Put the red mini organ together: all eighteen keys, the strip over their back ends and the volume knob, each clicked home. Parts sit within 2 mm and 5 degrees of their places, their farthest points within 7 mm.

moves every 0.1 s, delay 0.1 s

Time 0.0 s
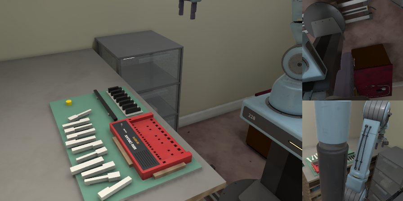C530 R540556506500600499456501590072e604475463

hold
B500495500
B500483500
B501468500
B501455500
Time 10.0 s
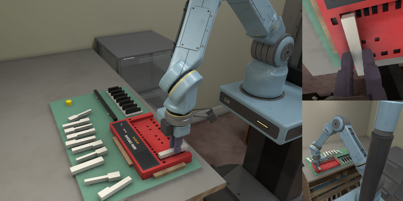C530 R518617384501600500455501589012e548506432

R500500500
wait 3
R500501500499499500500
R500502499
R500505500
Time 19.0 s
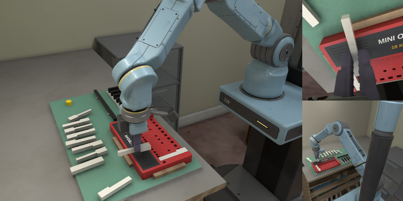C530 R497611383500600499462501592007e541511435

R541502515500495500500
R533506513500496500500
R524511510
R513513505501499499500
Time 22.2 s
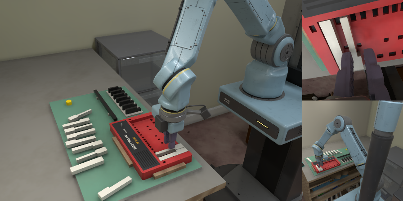C530 R514617391500600502455498589014e546506435

R500509500
R500510500
R500508500
hold
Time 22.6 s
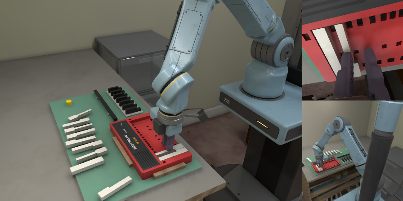C530 R514620391499600502455498589014e546507434

R500507500501500500500
hold
hold
R500500500500500500504
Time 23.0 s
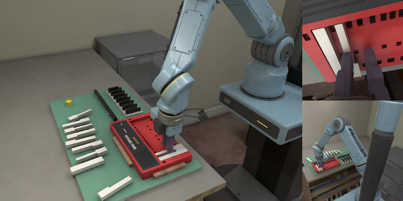C530 R514620391499600502455497589014e546507433

R499493500
R495487501
R487484502
R475486502
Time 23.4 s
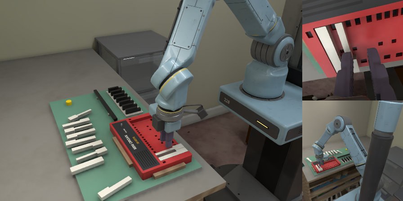C530 R511616391499600502455497589018e546506436

R464489503
R457494505
R454497505499500499500
R454499504
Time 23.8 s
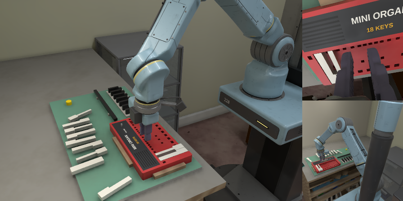C530 R494612393500600502455498589018e539511439

R453500505
R453501505499500500500
R454502505
R455505504499501500500
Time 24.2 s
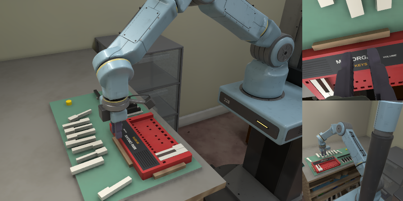C530 R473612395501600501455500589018e530523440

R459509503
R468512503499500500500
R476514502
R486513501
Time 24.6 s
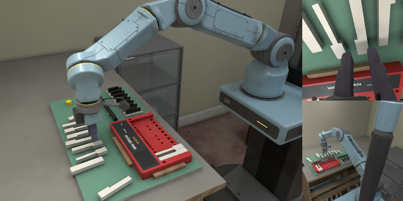C530 R460616397501600500455501589018e524534439

R494510500
R499505500
R500502500
hold
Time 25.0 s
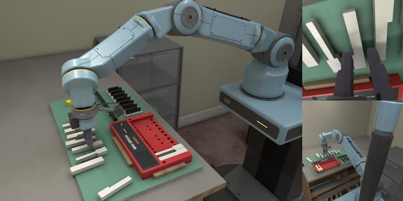C530 R457620397501600499455501589018e522540438

hold
R500504499
R499507499
R499508500
R500506501
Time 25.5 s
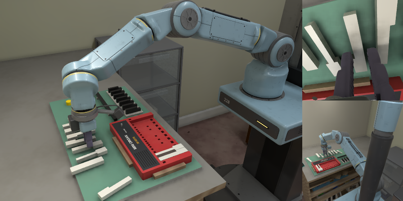C530 R457623397501600499455501589018e521542438

R500503501
hold
hold
R500500501500500500482
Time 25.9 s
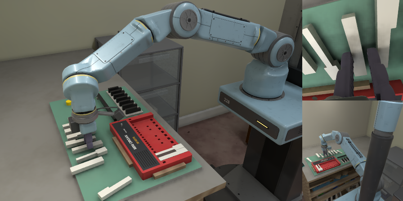C530 R457623397501600499455501589018e521542438

hold
hold
hold
hold
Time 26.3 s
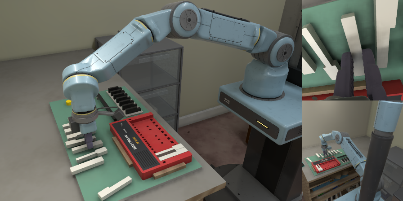C530 R457623397501600499455501589012e521542438

hold
R500496500
R500492500
R502487500e501492504
R506484499
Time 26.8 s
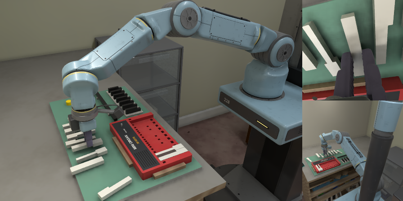C530 R457620397501600499455501589012e521540439

R517481499
R529481498
R540486498
R548491498
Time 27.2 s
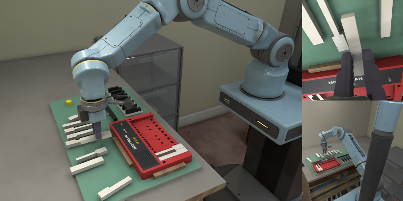C530 R469613396500600499455501589012e527526441

R551495498
R552498498
R551500498
R550500498
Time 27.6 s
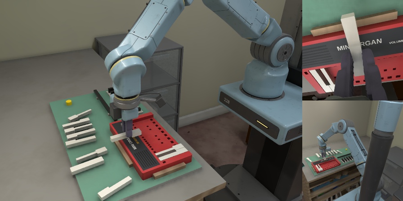C530 R491612395500600499455501589012e537511442

R548500498
R544501497
R536506498
R525512499
